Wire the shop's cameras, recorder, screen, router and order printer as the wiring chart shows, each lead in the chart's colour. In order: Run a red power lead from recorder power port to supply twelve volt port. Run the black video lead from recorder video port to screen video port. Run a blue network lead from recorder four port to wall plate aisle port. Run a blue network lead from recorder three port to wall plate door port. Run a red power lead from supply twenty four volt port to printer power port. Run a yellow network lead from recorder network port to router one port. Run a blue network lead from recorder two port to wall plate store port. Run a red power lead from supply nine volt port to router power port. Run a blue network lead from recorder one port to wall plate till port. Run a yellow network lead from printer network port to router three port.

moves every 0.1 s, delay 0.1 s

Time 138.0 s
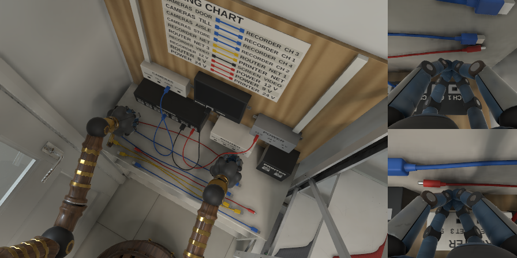C569 R544809333536566567459447574000t500491680i510501682m500511681r489501681e485763187 L432805381528581552411542483001t500510680i511500680m500489681r488500681e386762244

hold
Lt500495497
Lm499508495
Lr508501495
Lm500508495
Lt500495497i494500496
Li494500497r508501496
hold
Li494500497m499508496
hold
Lt500496498r507501496
hold
Lm500507496
Lt500496497i495500497
Lm499507496r507500496
hold
hold
Li495501497
Lt500496498
Lm500507496r507501496
Li495500497
Lr506501497
Lm500506496
hold
hold
Lt500496498r506500497
hold
Lt500497498m499506497
Li496501498
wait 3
Lt500503499i503500500m500499499r499500499
Lt500499499i499500500m500501499r502500499
Lt500499500i499500500
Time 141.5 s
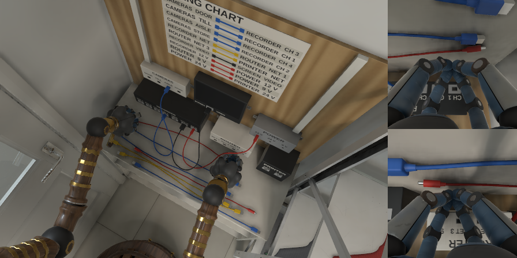C569 R544809333535566567459447574000t500491680i510501682m500511681r489501681e485763187 L432805381528581552411542483005t500513678i513500679m500488679r487500680e386762244

Lt500499500i499500500r502500499
Li498500499r503500499
Lt500498499m499503499
Lt500499499m499498499
Lt500499500i497500500
Lr503500499
Lt500498500m499498500
Li497500499m499497500
Lt500497499i497501499m500498500r503501499
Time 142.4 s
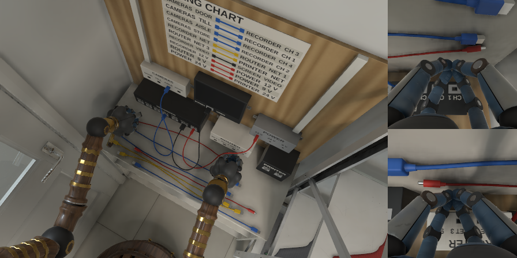C569 R544809333536566567459447574000t500491680i510501682m500511681r489501681e485763187 L432805381528581552411542483007t500512679i512500680m499485679r488500680e386762244

Lt500497499
Lt500497499m500499500
Lt500500498i497501497m500502499r503501497
Lt500498498i495501496m501504498r505501496
Lt500498498
Lm500504498
hold
R496500502499501501500 L499497498500497500500t500500499i498501498m500502499r502501498
R490501505498501502500 L499495497500494500500t500505499i505501499m500498500r496501499
R488502506497500502500 L499494497500491499500t500509500i510501500m500495501r490501500
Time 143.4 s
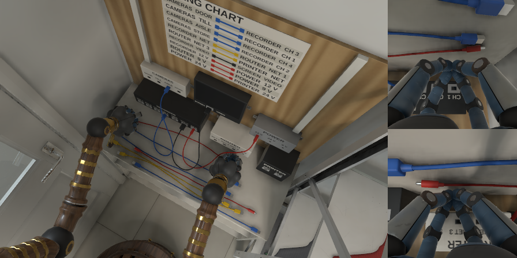C569 R543810334535567566460447575000t500491680i510501682m500511681r489501681e485763188 L431804380526581553412542480007t500512678i511500678m499486678r488500679e386762244

R491502505497500502500 L499493496499488499500t500509501i511501501m500494502r490500501
R495501503 L500492495498486499500t500505501i507500501m500496501
R498502501498500501500 L500491495498484498500r497500501
R500502500498500501500 L499490495499483498500
R500502499498500501500 L499489495499483498500t500499500i499500500r501500500
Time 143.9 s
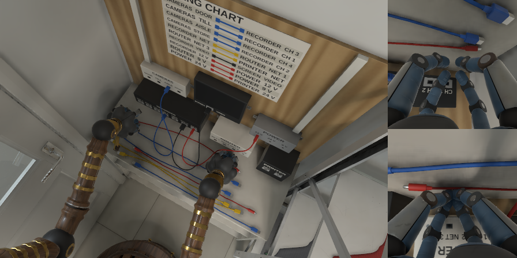C569 R539812336533571562461450577000t500491680i510501682m500511681r489501681e485762192 L430801379515582556421544457021t500522678i522501679m499481679r478501679e386763242

R500502499498500501500 L499490495499483498500
R500502499498500501500 L499490495499483498500m501500500
R499502497498500501500 L499491495499483498500
R497502493497500502500 L499492496499483498500
R495502490496500502500 L500493496499483498500t500499500i499499500r501499499
